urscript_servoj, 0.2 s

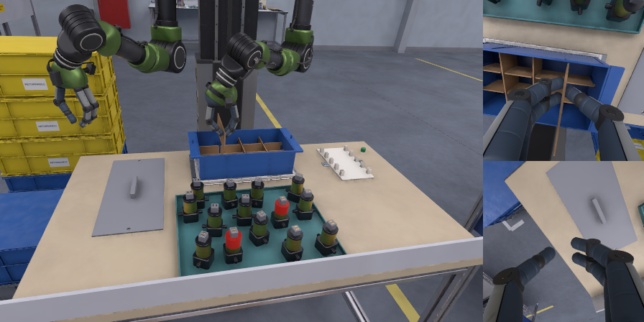R joints 31 -3 119 -42 -107 -111, 343 -461 222, 0 0 -100, 45 89 0, 21, tips 0 -20 146, 12 18 146, -12 18 146. L joints -45 -5 112 23 -80 138, 330 -75 165, 1 8 -100, 4 -100 -8, 0, tips 0 9 145, 12 -6 146, -12 -7 146. Torso joints 844. Base. Camera 1145 -202 561, -83 19 -52, 19 98 5
servoj([0.5407, -0.0519, 2.0774, -0.7345, -1.8694, -1.9320]) # right
rq_move(212) # right
set_thumb([0.000, -0.020, 0.146]) # right
set_index([0.012, 0.018, 0.146]) # right
set_middle([-0.012, 0.018, 0.146]) # right
servoj([-0.7824, -0.0826, 1.9515, 0.4044, -1.4009, 2.4141]) # left
rq_move(255) # left
set_thumb([0.000, 0.009, 0.145]) # left
set_index([0.012, -0.006, 0.146]) # left
set_middle([-0.012, -0.007, 0.146]) # left
set_torso([0.844])
set_base([0.000, 0.000, 0.0000])

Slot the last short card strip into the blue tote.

rq_move(211) # right
set_thumb([0.000, -0.020, 0.145]) # right
set_index([0.012, 0.018, 0.147]) # right
set_middle([-0.012, 0.018, 0.147]) # right
servoj([-0.7810, -0.0882, 1.9351, 0.4052, -1.3807, 2.4060]) # left
set_thumb([0.000, -0.002, 0.140]) # left
set_index([0.012, 0.004, 0.142]) # left
set_middle([-0.012, 0.002, 0.142]) # left
set_base([0.000, 0.000, -0.0002])
